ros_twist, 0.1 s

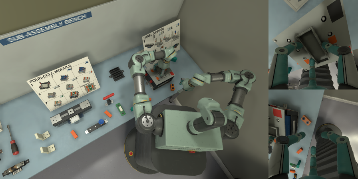R 396 -104 171, 18 6 -98, -93 -30 -19, 52, tips 0 -34 147, 29 17 146, -29 17 146. L 550 60 135, -2 3 -100, 57 -82 -4, 61, tips 0 36 147, 33 -24 147, -33 -23 147. Base. Camera -121 347 1218, 41 -7 -91, 6 -99 10

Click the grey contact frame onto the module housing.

right_twist: {linear: {x: 0.000, y: 0.000, z: 0.000}, angular: {x: 0.00, y: 0.00, z: 0.00}}
right_gripper: {position: 0.052}
right_thumb: {thumb_x: 0.000, thumb_y: 0.000, thumb_z: 0.000}
right_index: {index_x: 0.000, index_y: 0.000, index_z: 0.000}
right_middle: {middle_x: 0.000, middle_y: 0.000, middle_z: 0.000}
left_twist: {linear: {x: 0.000, y: -0.003, z: -0.039}, angular: {x: 0.00, y: 0.00, z: 0.00}}
left_gripper: {position: 0.046}
left_thumb: {thumb_x: 0.000, thumb_y: 0.000, thumb_z: 0.000}
left_index: {index_x: 0.000, index_y: 0.000, index_z: 0.000}
left_middle: {middle_x: 0.000, middle_y: 0.000, middle_z: 0.000}
cmd_vel: {linear: {x: 0.000, y: 0.000}, angular: {z: 0.00}}
